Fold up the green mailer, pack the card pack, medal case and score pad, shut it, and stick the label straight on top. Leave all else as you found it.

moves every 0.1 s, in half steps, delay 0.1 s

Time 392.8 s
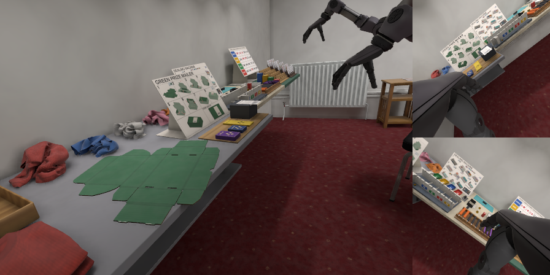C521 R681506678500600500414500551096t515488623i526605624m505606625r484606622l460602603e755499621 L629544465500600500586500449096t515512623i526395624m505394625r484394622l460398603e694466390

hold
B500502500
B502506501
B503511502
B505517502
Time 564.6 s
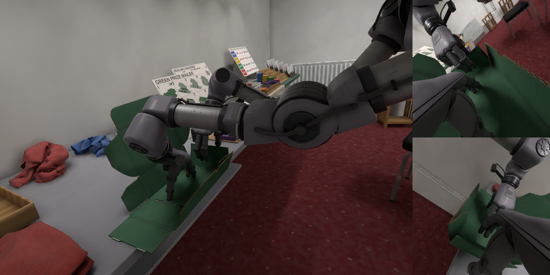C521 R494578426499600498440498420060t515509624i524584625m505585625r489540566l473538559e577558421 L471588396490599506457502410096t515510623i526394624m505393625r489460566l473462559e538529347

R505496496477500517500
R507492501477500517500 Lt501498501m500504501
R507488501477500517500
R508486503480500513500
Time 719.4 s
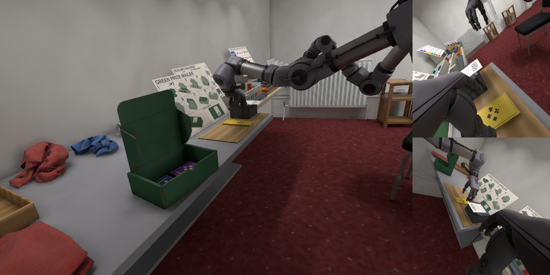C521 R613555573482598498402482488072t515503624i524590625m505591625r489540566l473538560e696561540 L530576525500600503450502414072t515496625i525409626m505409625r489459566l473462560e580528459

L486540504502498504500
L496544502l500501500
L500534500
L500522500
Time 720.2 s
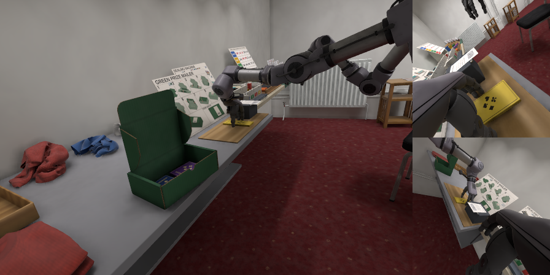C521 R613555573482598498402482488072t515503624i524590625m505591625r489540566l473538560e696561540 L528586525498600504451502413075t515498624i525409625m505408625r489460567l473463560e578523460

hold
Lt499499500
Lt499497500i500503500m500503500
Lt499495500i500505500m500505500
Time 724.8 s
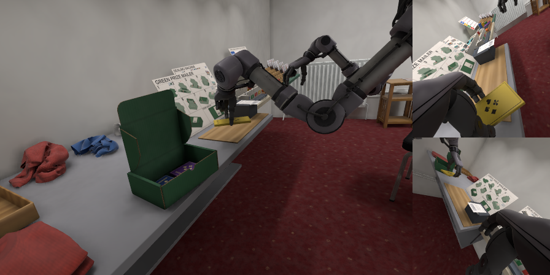C521 R613555573482598498402482488072t515503624i524590625m505591625r489540566l473538560e696561540 L513566464496600502507502400053t515492624i523424625m505424626r488457556l472460551e577553406

L470498393499480498500
L472498394500480500500
L471498390500478500500
L471498390500478500500
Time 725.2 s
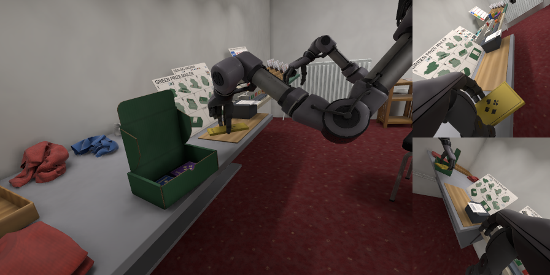C521 R613555573482598498402482488072t515503624i524590625m505591625r489540566l473538560e696561540 L508565444496600501520502402053t515492624i523424625m505424626r488457556l472460551e576546379

L465498397500476500500
L461500408500472500500
L457500423500468500500
L453502434500464500500
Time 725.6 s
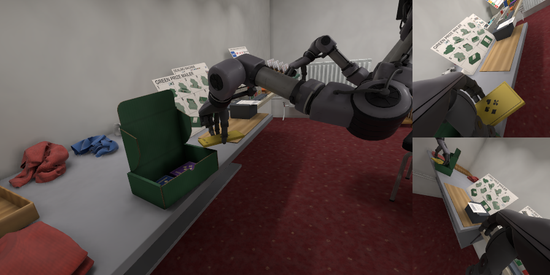C521 R613555573482598498402482488072t515503624i524590625m505591625r489540566l473538560e696561540 L499565423496600501542502409053t515492624i523424625m505424626r488457556l472460551e577533359

L447502436500462500500
L445502437501462502500
L438502449501464502500
L423506460498464501500
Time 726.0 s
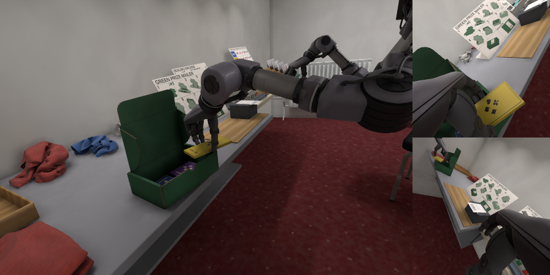C521 R613555573482598498402482488072t515503624i524590625m505591625r489540566l473538560e696561540 L486566410496600500566503425053t515492624i523424625m505424626r488457556l472460551e577530357

L407508478498466501500
L399512495498468501500
L425526503498478501500
L468540508
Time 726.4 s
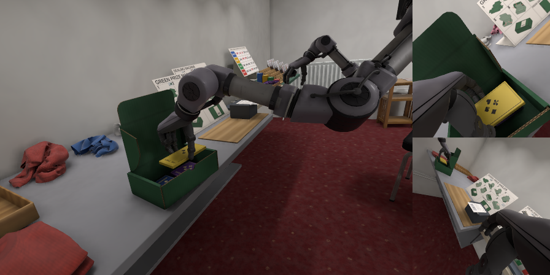C521 R613555573482598498402482488072t515503624i524590625m505591625r489540566l473538560e696561540 L470569408497600500578502438053t515492624i523424625m505424626r488457556l472460551e568535378

L494552505
L498552505
L496540506
L497526503
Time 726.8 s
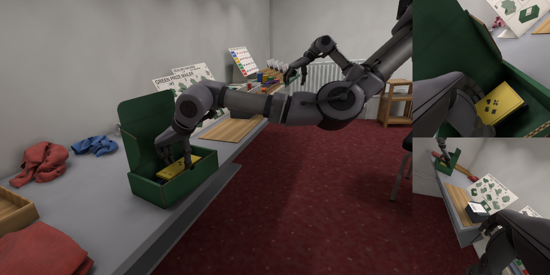C521 R613555573482598498402482488072t515503624i524590625m505591625r489540566l473538560e696561540 L469579409496600499578502438053t515492624i523424625m505424626r488457556l472460551e568538383

L500520500
L500518500
L501512502
hold
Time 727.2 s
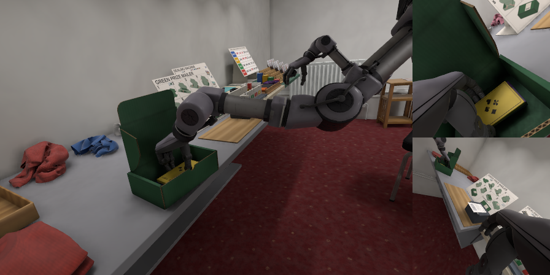C521 R613555573482598498402482488072t515503624i524590625m505591625r489540566l473538560e696561540 L469582409496600499578502438053t515492624i523424625m505424626r488457556l472460551e568539384

hold
hold
hold
R462502480499494507500 Lt500487500i500505500m500506499
R424504457497488512500 Lt500495500i500502500m500503500
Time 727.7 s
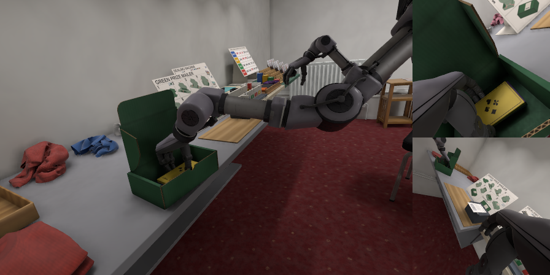C521 R608555570479598497403479485072t515503624i524590625m505591625r489540566l473538560e693562538 L469582409496600499578502438054t514492624i523424625m505424626r488457556l472460551e568539383

R403504445494484516500 Lt501500500i500500499m500500499
R406502446494484516500 Lt501501500i500499500m500499500
R410502451496484515500 L501496502i500499500
R410504451497484517500 L501488502t500501500i500499500m500499500
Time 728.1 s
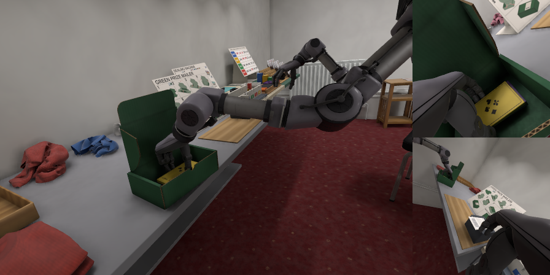C521 R590556560471595490408469476072t515503624i524590625m505590625r489540566l473538560e673563526 L469582409496600498578502438057t515494624i523422625m505422626r488457556l472460551e568539384

R407504450497484517500 L499474498t500502500i500498500m500498500
R406504448496486515500 L501462497t500505500i501493500m500493500r500501502l500501502
R406504448497486517500 L512442497502502499500t500505500i501489500m500489500r500501505l500501504
R409504449495484518500 L529426496502506499500t500503500r500501505l500501504
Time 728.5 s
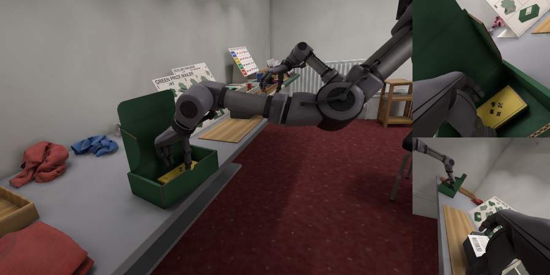C521 R570557549461591484415458467072t515503624i524590625m505591625r489540566l473538560e659559516 L469574409496600499578502438067t515498624i524416625m505416626r488458558l473461553e568537380

R409504449494484516500 L561442495500516500500t500499500r500501505l500501505
R415504453496486515500 L590472501500526500500t500498500r500501505l500501504
R447504469498492510500 L599492519501534497500t500497500r500501504l500501503
R482502488 L589496537501538497500r500501503
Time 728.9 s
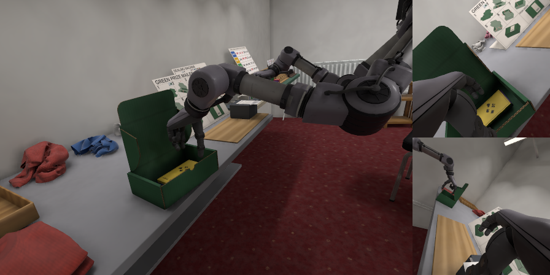C521 R553557539455586476423449461072t515503624i524590625m505591625r489540566l473538560e650553513 L487566411495600499564502424071t515497624i524411625m505411626r489459565l473462559e576532360

L570496554501538497500l500500501
L559498563501540497500
L554500566502540499500
L552498567504538498500
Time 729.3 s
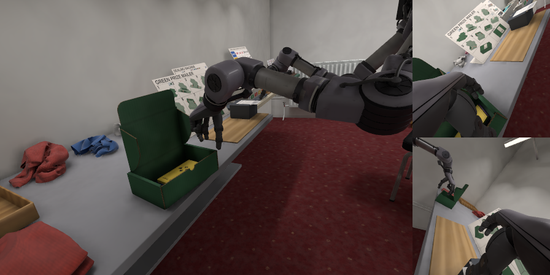C521 R553557539455586477423449461072t515503624i524590625m505591625r489540566l473538560e650553512 L498565422495600500544502410070t515496624i524411625m505411626r489460566l473462559e577532358

L541488576504526500500
L525476590508512503500
L514470599512500503500
R500500500 L509466603512496503500
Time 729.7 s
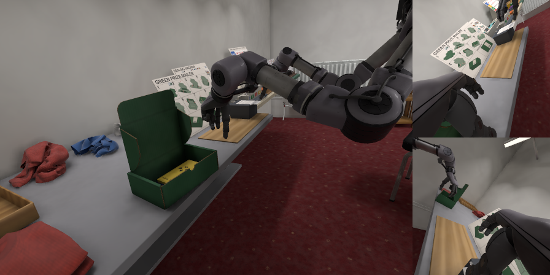C521 R553557539454586477423449461072t515503624i524590625m505591625r489540566l473538560e650553512 L504561440494600506533508406070t515496624i524411625m505411626r489460566l473462559e576542371

L507464604513494505500
L506462607513492505500
L506464602513492505500
L506464602513492505500
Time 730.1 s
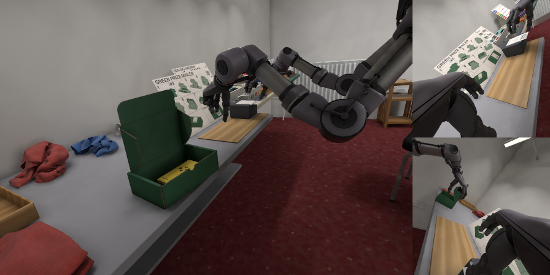C521 R553557539455586477423449461072t515503624i524590625m505591625r489540566l473538560e650553512 L506553462490598515537518409070t515496624i524411625m505411626r489460566l473462559e576551394

L507464604513492505500
L507466604513494505500
L506466602512494508500
L506466602512492508500
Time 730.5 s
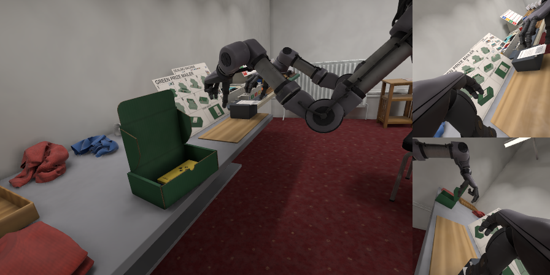C521 R553557539454586477423449461072t515503624i524590625m505591625r489540566l473538560e650553512 L507546485485596524541528413070t515496624i524411625m505411626r489460566l473462559e579553420

L508464602513492505500
L508464606513492505500
L506464602513492505500
L506466602514494507500
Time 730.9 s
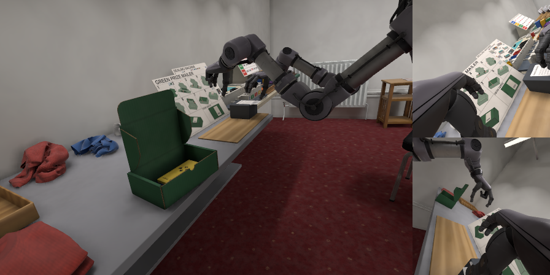C521 R553557539454586477423449461072t515503624i524590625m505591625r489540566l473538560e650553512 L508538507481593532545537419070t515496624i524411625m505411626r489460566l473462559e585549441

L506466602514494507500
L506466602513492505500
L507464604513492505500
L508468595511492506500
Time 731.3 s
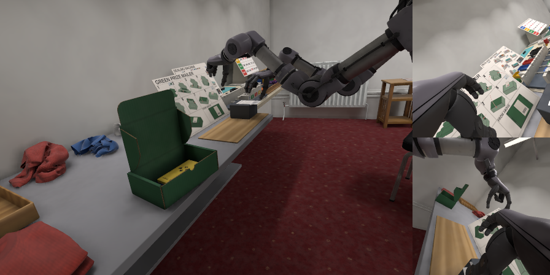C521 R553557539455586477423449461072t515503624i524590625m505591625r489540566l473538560e650553512 L509530529476589539547546425070t515496624i524411625m505411626r489460566l473462559e590541457

L505480561509496505500
L501494522503498503500
hold
hold
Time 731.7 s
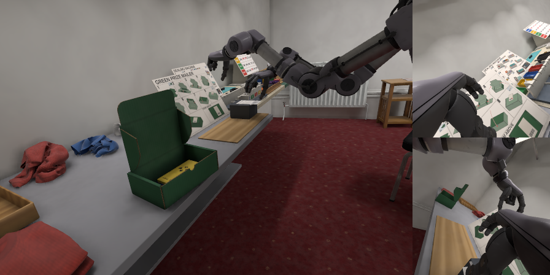C521 R553557539454586477423449461072t515503624i524590625m505591625r489540566l473538560e650553512 L510528537473587542548550428070t515496624i524411625m505411626r489460566l473462559e592537462

hold
hold
R498500501
hold
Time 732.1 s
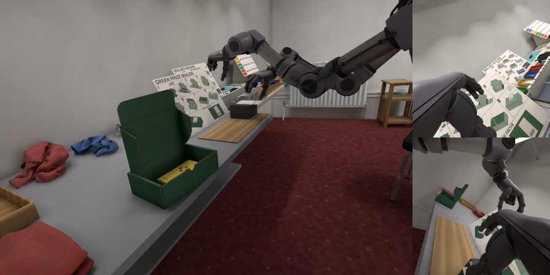C521 R553557539455586477423449461072t515503624i524590625m505591625r489540566l473538560e650553512 L510528537473587542548550428070t515496624i524411625m505411626r489460566l473462559e592538462

hold
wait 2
Lt500501501i500497501m500499500r500500501
Lt500506500i501492501m500494500r500502513l501502506
Lt500512500i501490501m500488500r500489539l500500526
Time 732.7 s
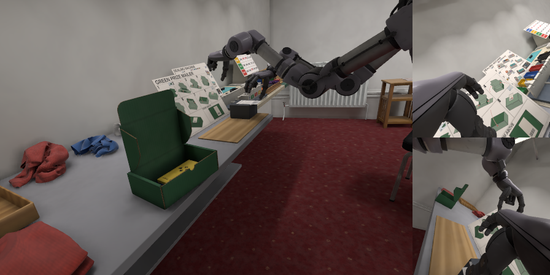C521 R553557539454586477423449461072t515503624i524590625m505591625r489540566l473538560e650553512 L509528537473587542548550428075t515498625i525407626m505409626r489461569l473463561e592538462

Lt500514499i501488499m500485500r497453553l496475546
Li501492498m500489499r495436540l489445540
Lr496452516l488441518
Lr498474500
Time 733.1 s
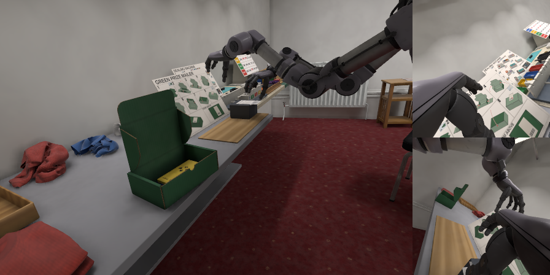C521 R553557539454586477423449461072t515503624i524590625m505591625r489540566l473538560e650553512 L509528537473587542548550428096t515511623i526397625m505395625r485404623l464415610e592538462

Lm500499500r499489498l496484494
Ll498492496
B500501501
B499508504
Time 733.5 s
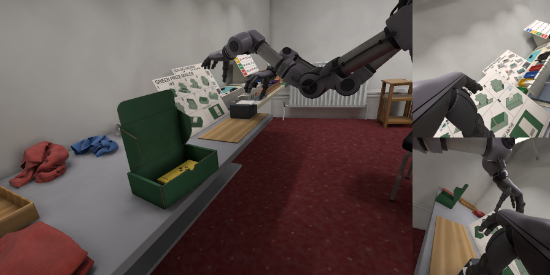C521 R553557539455586477423449461072t515503624i524590625m505591625r489540566l473538560e650553512 L509528537473587542548550428096t515512623i526398625m505393625r484394621l460398603e592538461

B497519511
B496532518
B494543524
B492553528
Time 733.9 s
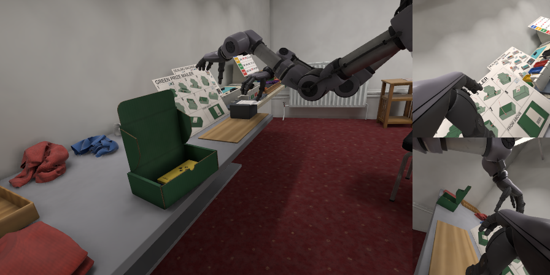C521 R543557523456586474425449457072t515503624i524590625m505591625r489540566l473538560e641553501 L499528519471587541551550430096t515512623i526398625m505393625r484393621l460397603e585538447

B491560533
B490565536
R498500495 B490566536
B490566536
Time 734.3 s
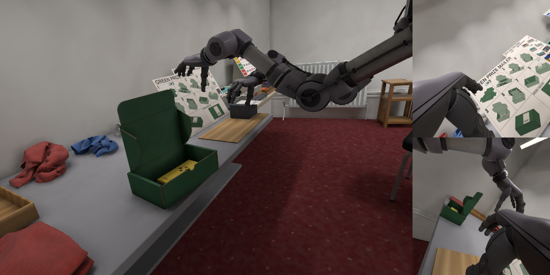C521 R520557480459586470431449449072t515503624i524590625m505591625r489540566l473538560e622553473 L477528471467587537559550436096t515512623i526398625m505393625r484393621l460397603e572538414

B491561534
B491556532
B492550528
B494540522
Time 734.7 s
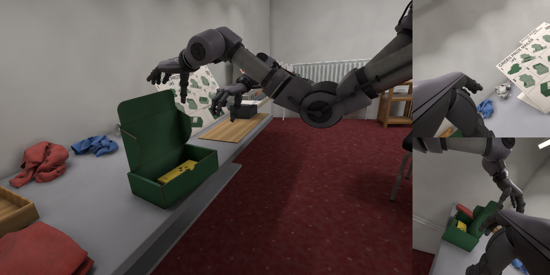C521 R507557448461586466435449444072t515503624i524590625m505591625r489540566l473538560e608553446 L465528436464587534564550441096t515512623i526398625m505393625r484393621l460397603e564538383

B496530516
B498517510
L502500505
hold
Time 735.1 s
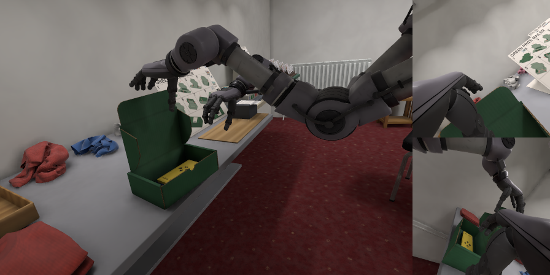C521 R503557435463586465437449442072t515503624i524590625m505591625r489540566l473538560e603553436 L461528421463587533566550443096t515512623i526398625m505393625r484393621l460397603e561538371

hold
hold
hold
hold
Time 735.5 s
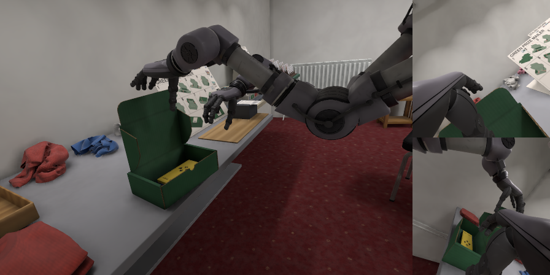C521 R503557436463586465437449442072t515503624i524590625m505591625r489540566l473538560e603553436 L462528422463587533566550443096t515512623i526398625m505393625r484393621l460397603e562538372

hold
R489532496t500501500i500499500m500499500 L486512502501500502500
R476562491500498500500 L472524502502498504500
R470576487 L474532501
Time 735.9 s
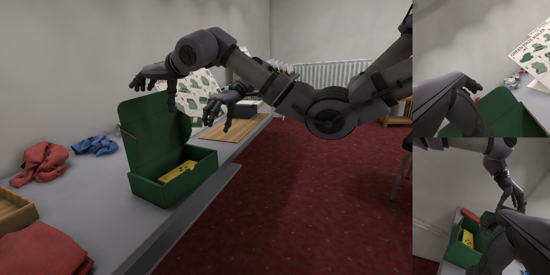C521 R501564435463586465437449441071t515503624i524590625m505590625r489540566l473538560e603553436 L459530422462586533565551444096t515512623i526398625m505393625r484393621l460397603e561537371

R474572490 L484538503503500503500
R484556494 L492544506
R495536498 L497544503501500502500
R500524500 L498524501
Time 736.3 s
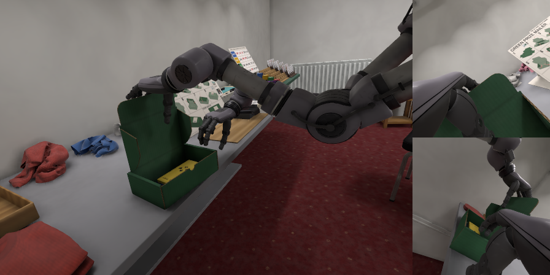C521 R497576433463586465437449441071t515504624i524589625m505590625r489540566l473538560e602552437 L456539423460585534565552445096t515512623i526398625m505393625r484393621l460397603e561539369

R500522500 L498510501
R500514500
Rm500498501
Rm500497501
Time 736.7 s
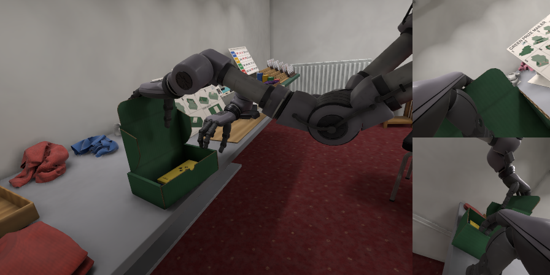C521 R497577433462585464438447441072t515504624i524590625m505592625r489540566l473538560e603552437 L456540423460585534565553445096t515512623i526398625m505393625r484393621l460397603e562540369

R502510499501500497500m500496501
Ri500498501
Rm500495501
hold
Ri500497500m500494501 L502500499
Rm500494501
L502500499
Rm500494501 L502500499
Rm500494501
hold
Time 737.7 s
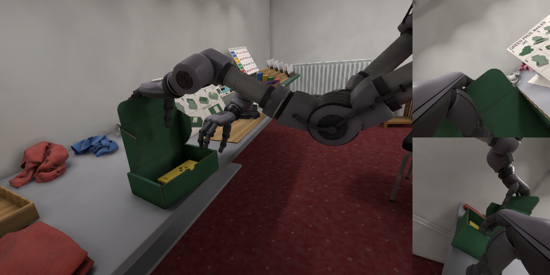C521 R497577433461585464439447441071t515504624i524589625m505591626r489540566l473538560e603552437 L456540423460585534564553445096t515512623i526398625m505393625r484393621l460397603e562540369

Rm500493500 L506504495501500502500
L518512486503500503500
L527522477503500503500
L528526474503500503500i500496499
L527524477503500503500i500495498l500501501
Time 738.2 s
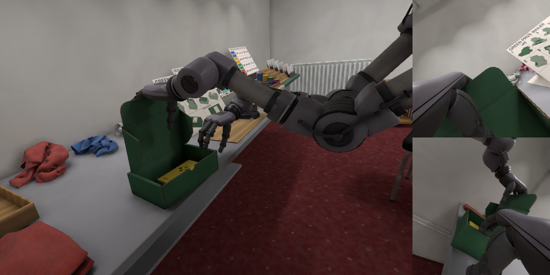C521 R497577433461585464439447441070t515504624i524589625m505590625r489540566l473538560e603552437 L460542419457583536563556446096t515512623i526397625m505393625r484393621l460397603e567546367

Ri500499501 L526524480504500505500
Rm500493501 L526520480506500504500i500499500
L525520482507500506500
Ri500499500 L515514489511500510500
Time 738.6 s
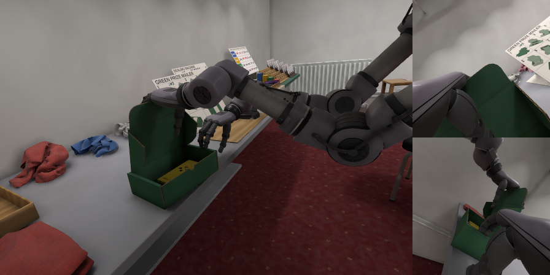C521 R497577433461585464439447441071t515504624i524589626m505590626r489540566l473538560e603552437 L465544416454580538561560448096t515512623i526393624m505393625r484393621l461399604e573553364

Rm500493500 L499508503519500518500
R503514501 L488504512524502524500i500501500l500499499
L486504513525502526500l500498499
L490510511522500521500
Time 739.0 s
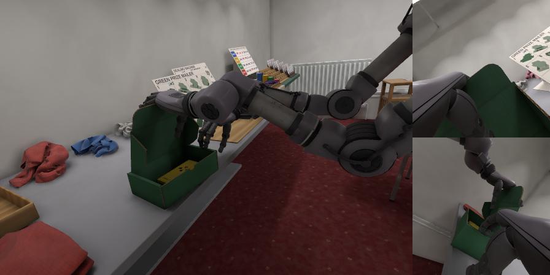C521 R496577433461585464439447441070t515504624i524589626m505590625r489540566l473538560e603552437 L463543417442565549548576457096t515512623i526395624m505393625r484393621l461400604e576557361

Ri500500499m500493500 L493518508517500514500
L496522506510500508500l500499499
hold
Rm500493500 L500522504
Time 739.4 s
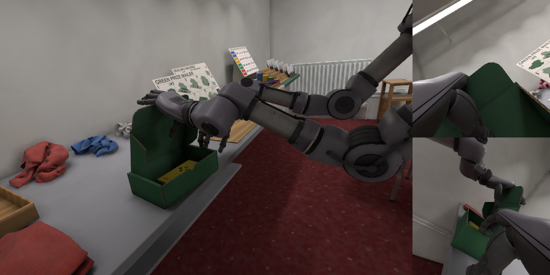C521 R496577433461585464439447441070t515504624i524589625m505590625r489540566l473538560e603552438 L462543418436556552541583462096t515512623i526395624m505393625r484393621l460398603e577558360

hold
hold
Rm500492500 L500532504
L495542509l499497498
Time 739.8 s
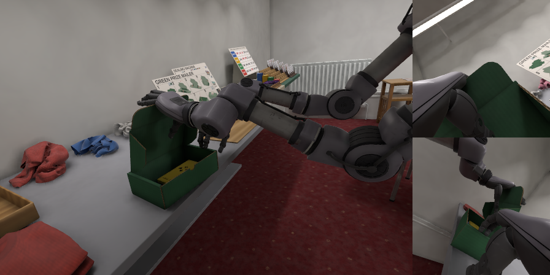C521 R496577433461585464439447441070t515504624i524589625m505590625r489540566l473538560e603552437 L461543418435556552541583462096t515512623i526395624m505393625r484393621l461399604e576558360

Ri500500501 L488548516
Rm500492501 L478544523
L474526525505500496500
L475520522502500495500l499496498
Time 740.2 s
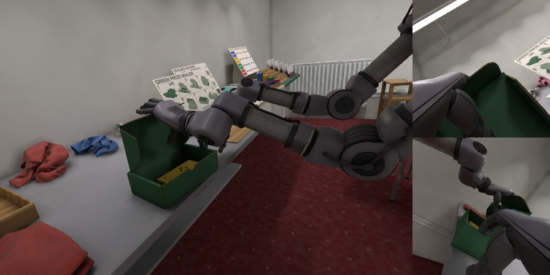C521 R496577433461585464439447441071t515504624i524590626m505590625r489540566l473538560e603552437 L457550421437557553543582462096t515512623i526395624m505393625r484393621l461399604e573555361

L477516521500502496500
Ri500499500 L476516520498500496500
Rm500491500 L473522523497500493500
L471524524497500493500
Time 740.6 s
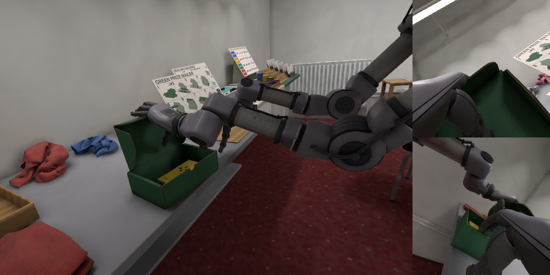C521 R497577433461585464439447441071t515504624i524589626m505590625r489540566l473538560e603552437 L451553426439560552546580461096t515512623i526394624m505393625r484393621l460396602e568550363

L481518515498500495500
hold
Rm500491500 Ll500501500
hold
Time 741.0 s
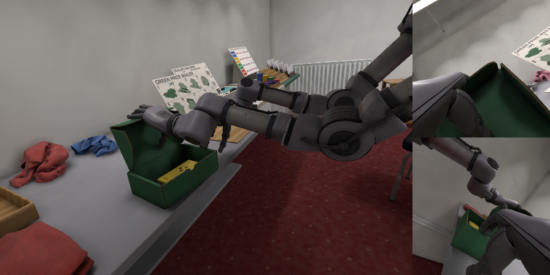C521 R496577433461585464439447441071t515504624i524589626m505590625r489540566l473538560e603552437 L450554428440561551547579460096t515512623i526393624m505393625r484393621l460397603e565547364

hold
Li500502501
Ll500499499
Li500503501
Li500504501
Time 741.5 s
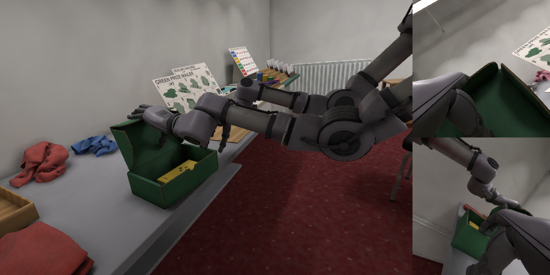C521 R496577433461585464439447441070t515504624i524589626m505590625r489540566l473538560e603552437 L450554428439561551546579460096t515512623i526393624m505393625r484393621l460398603e565547364

Li500505501
Li500505501
Ri500499499 Li499505501
Li499506502
Li499506502l500498498
Rm500491500 Li499507502
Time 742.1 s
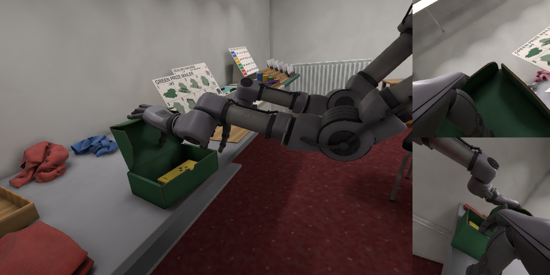C521 R496577433461585464439447441070t515504624i524589625m505590625r489540566l473538560e603552437 L449554428439561551546579460096t515512623i526398625m505393625r484393621l460399603e565547364

Li499508502l499497498
Ri500500501 L505510498i499509502l499497497
L515504489502502499500i499509502l499496497
L527498481503502501500i499509502l499496497
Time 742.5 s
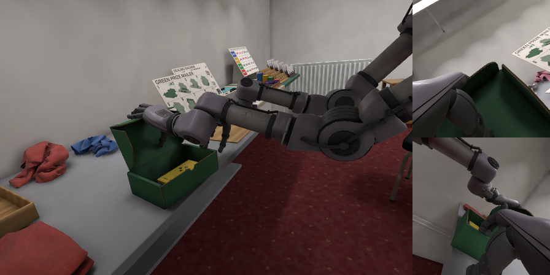C521 R496577433461585464439447441070t515504624i524589625m505589625r489540566l473538560e603552437 L450553427439561551546579460096t515512623i525401626m505393625r484393621l460398603e566548364

L532494475503500503500l499496497
L533490476l499496497
L538480472495502494500l499496497
L543470468489502485500l499496497
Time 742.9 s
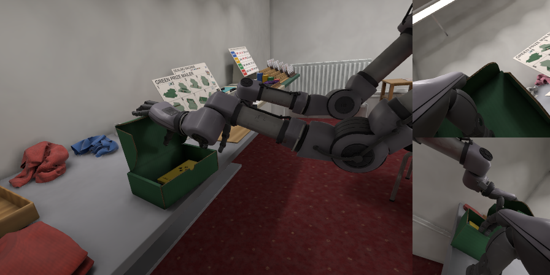C521 R496577433461585464439447441070t515504624i524589626m505590625r489540566l473538560e603552438 L458549421441563551547578459096t515512623i525408627m505393625r484393621l460397602e572554362

L534474469481500478500i500498500l499496497
L519484478477498473500i501489498l499496497
Rm500490500 L511486484476500471500i501488497l500499500
L511488484477500473500i501491497l500501501
